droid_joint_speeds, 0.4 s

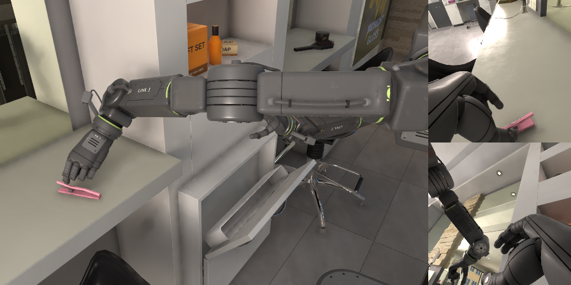R joints 17 28 -55 103 -158 -27 -157, 442 60 885, 40 90 -17, 26 6 96, 36, tips 13 15 104, 18 64 105, 3 64 105, -10 64 102, -23 66 91. L joints 90 28 -117 44 62 -74 143, 702 414 863, 46 12 -88, 26 -97 0, 19, tips 13 -17 105, 12 -61 105, 5 -36 62, -8 -33 55, -18 -32 50. Torso joints 652. Camera 112 830 1337, 42 -75 -51, -87 -50 0

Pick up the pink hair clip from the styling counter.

[0.00, 0.00, 0.00, 0.00, 0.00, 0.00, 0.00, 0.55, 0.000, 0.000, 0.000, 0.000, 0.000, 0.000, 0.000, 0.000, 0.000, 0.000, 0.000, 0.000, 0.000, 0.000, 0.000, -0.05, -0.05, 0.01, -0.12, 0.01, 0.04, -0.04, 0.76, 0.000, 0.000, 0.000, 0.000, 0.000, 0.000, 0.000, 0.000, 0.000, 0.000, 0.000, 0.000, 0.000, 0.000, 0.000, 0.000]
